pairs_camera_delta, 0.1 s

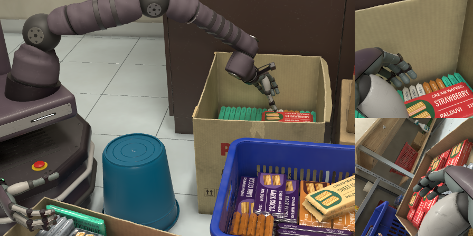R -306 186 1325, 99 -15 1, 10 59 -80, 114, tips 15 -24 137, 21 109 141, 4 109 141, -13 110 136, -28 111 118. L 345 -66 1916, 51 76 40, -18 55 -81, 94, tips 15 13 140, 21 -96 141, 4 -96 141, -13 -97 135, -27 -100 121. Camera 1198, -5 -86 -51

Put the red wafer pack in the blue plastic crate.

R: position x=+0 y=+0 z=+0 rotation rx=+0.0 ry=+0.0 rz=-0.1 | L: position x=+7 y=+5 z=+4 rotation rx=+0.2 ry=+0.1 rz=-0.2 thumb thumb_x=+0 thumb_y=+0 thumb_z=+0 index index_x=+0 index_y=+0 index_z=+0 middle middle_x=+0 middle_y=+0 middle_z=+0 ring ring_x=+0 ring_y=+1 ring_z=+0 little little_x=+0 little_y=+1 little_z=+0
